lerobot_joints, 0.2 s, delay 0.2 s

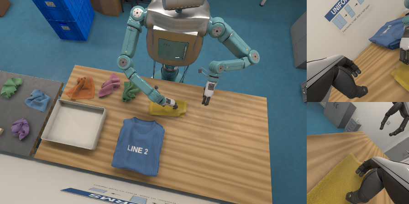R joints 70 12 -86 71 92 -51 -45, 470 48 833, 0 0 -100, -6 100 0, 60, tips 15 9 124, 21 84 125, 4 84 125. L joints 28 62 -30 142 27 -81 58, 436 263 983, 20 0 -98, -98 0 -20, 40, tips 15 -19 124, 21 -74 125, 4 -74 125. Torso joints 320. Base. Camera 903 30 1982, -36 -8 -93, -20 98 -1
{"right_j1.pos": 70.1, "right_j2.pos": 12.4, "right_j3.pos": -86.0, "right_j4.pos": 71.0, "right_j5.pos": 91.5, "right_j6.pos": -50.7, "right_j7.pos": -44.8, "right_grip.pos": 62, "right_thumb_x.pos": 14.6, "right_thumb_y.pos": 9.5, "right_thumb_z.pos": 124.2, "right_index_x.pos": 21.3, "right_index_y.pos": 83.9, "right_index_z.pos": 125.1, "right_middle_x.pos": 3.9, "right_middle_y.pos": 84.4, "right_middle_z.pos": 125.4, "left_j1.pos": 27.8, "left_j2.pos": 61.9, "left_j3.pos": -29.8, "left_j4.pos": 141.7, "left_j5.pos": 27.3, "left_j6.pos": -81.1, "left_j7.pos": 58.0, "left_grip.pos": 41, "left_thumb_x.pos": 14.7, "left_thumb_y.pos": -19.5, "left_thumb_z.pos": 124.3, "left_index_x.pos": 20.8, "left_index_y.pos": -74.3, "left_index_z.pos": 125.3, "left_middle_x.pos": 4.1, "left_middle_y.pos": -74.4, "left_middle_z.pos": 125.3, "t1.pos": 320.5, "forward.pos": 0.0, "left.pos": 0.0, "turn_left.pos": 0.0}

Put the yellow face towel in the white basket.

{"right_j1.pos": 69.0, "right_j2.pos": 11.8, "right_j3.pos": -85.9, "right_j4.pos": 69.2, "right_j5.pos": 91.5, "right_j6.pos": -50.2, "right_j7.pos": -46.4, "right_grip.pos": 63, "right_thumb_x.pos": 14.7, "right_thumb_y.pos": 9.9, "right_thumb_z.pos": 124.2, "right_index_x.pos": 21.3, "right_index_y.pos": 84.1, "right_index_z.pos": 125.1, "right_middle_x.pos": 3.9, "right_middle_y.pos": 84.0, "right_middle_z.pos": 125.4, "left_j1.pos": 27.8, "left_j2.pos": 61.9, "left_j3.pos": -29.8, "left_j4.pos": 141.6, "left_j5.pos": 27.4, "left_j6.pos": -81.0, "left_j7.pos": 57.9, "left_grip.pos": 41, "left_thumb_x.pos": 14.8, "left_thumb_y.pos": -19.9, "left_thumb_z.pos": 124.3, "left_index_x.pos": 20.8, "left_index_y.pos": -74.3, "left_index_z.pos": 125.3, "left_middle_x.pos": 4.2, "left_middle_y.pos": -74.4, "left_middle_z.pos": 125.2, "t1.pos": 320.5, "forward.pos": -0.1, "left.pos": 0.0, "turn_left.pos": 0.0}
